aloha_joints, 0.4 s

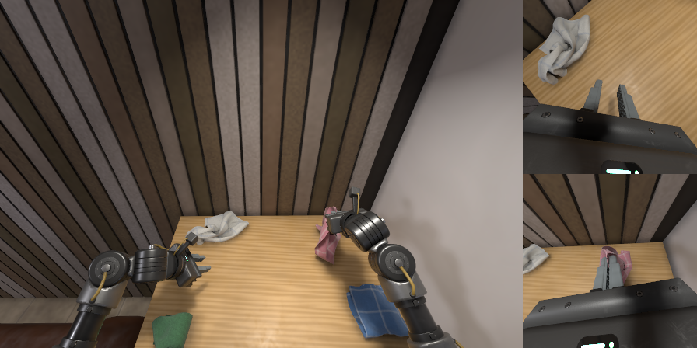R joints 18 14 -13 107 -16 -69 23, 644 -242 1046, 80 3 -60, 13 -98 13, 2. L joints 15 17 -7 103 -74 -52 33, 533 183 939, 49 -39 -78, -79 -57 -21, 28. Torso joints 901. Base. Head 0 38. Camera 137 0 1610, 79 0 -62, 0 -100 0
[0.265, 0.301, -0.113, 1.791, -1.299, -0.900, 0.573, 0.26, 0.318, 0.252, -0.226, 1.868, -0.272, -1.199, 0.405, 0.02, 0.901, 0.000, 0.000, 0.000, 0.000, 0.664]

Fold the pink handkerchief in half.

[0.265, 0.301, -0.113, 1.791, -1.299, -0.900, 0.573, 0.26, 0.320, 0.239, -0.219, 1.892, -0.290, -1.204, 0.405, 0.00, 0.901, 0.000, 0.000, 0.000, -0.001, 0.665]
